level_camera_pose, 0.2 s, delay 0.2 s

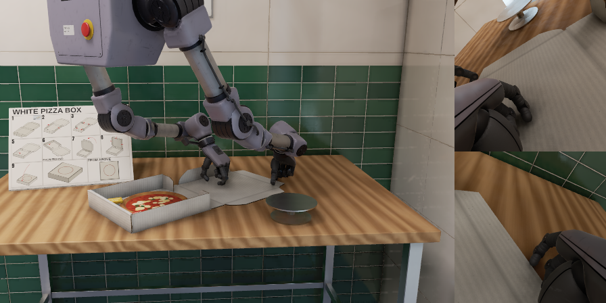R 176 501 1533, -15 99 -3, 35 9 93, 38, tips 15 13 111, 25 88 113, 5 44 74, -11 40 66, -27 38 60. L -44 504 1536, -8 100 5, -82 -10 56, 30, tips 15 -13 111, 23 -73 109, 5 -43 74, -11 -40 66, -27 -38 60. Base. Camera 506, 0 24 97, 100 0 0
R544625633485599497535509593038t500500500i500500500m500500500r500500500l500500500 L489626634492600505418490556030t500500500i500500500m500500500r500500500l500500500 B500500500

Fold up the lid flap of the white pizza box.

R541627632483598495533511594022i499482498l500499500 L487630635489599508418486555040t500499500i502479507r500500501l500500501
